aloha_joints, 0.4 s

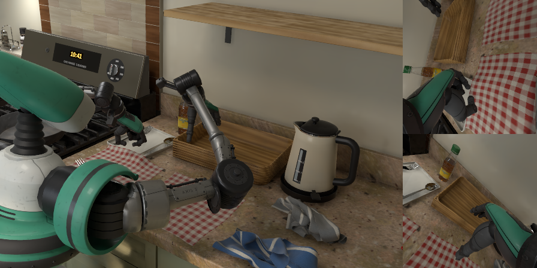R joints 94 39 -57 98 -121 97 -132, 585 -145 1076, 0 0 -100, 100 0 0, 96, tips 15 -12 123, 21 106 124, 4 106 125, -13 107 122, -28 104 102. L joints 123 43 -104 108 82 -64 18, 536 97 979, 9 31 -95, -70 70 16, 8, tips 17 -31 106, 18 -64 108, 6 -43 74, -10 -40 66, -22 -39 60. Torso joints 202. Base. Camera -503 -729 1638, 80 42 -42, 48 -87 4
[2.139, 0.745, -1.823, 1.887, 1.434, -1.116, 0.310, 0.08, 0.017, -0.031, 0.106, 0.018, -0.064, 0.108, 0.006, -0.043, 0.074, -0.010, -0.040, 0.066, -0.022, -0.039, 0.060, 1.649, 0.680, -0.993, 1.713, -2.116, 1.690, -2.309, 1.00, 0.015, -0.012, 0.123, 0.021, 0.106, 0.124, 0.004, 0.106, 0.125, -0.013, 0.107, 0.122, -0.028, 0.104, 0.102, 0.202, 0.000, 0.000, 0.000]

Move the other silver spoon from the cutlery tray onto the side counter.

[2.042, 0.743, -1.758, 1.745, 1.569, -0.988, -0.129, 0.09, 0.017, -0.030, 0.106, 0.018, -0.064, 0.108, 0.006, -0.043, 0.074, -0.010, -0.040, 0.066, -0.021, -0.039, 0.059, 1.649, 0.680, -0.993, 1.714, -2.116, 1.690, -2.309, 1.00, 0.015, -0.012, 0.123, 0.021, 0.106, 0.124, 0.004, 0.106, 0.125, -0.013, 0.107, 0.122, -0.028, 0.104, 0.102, 0.202, 0.000, 0.000, 0.000]
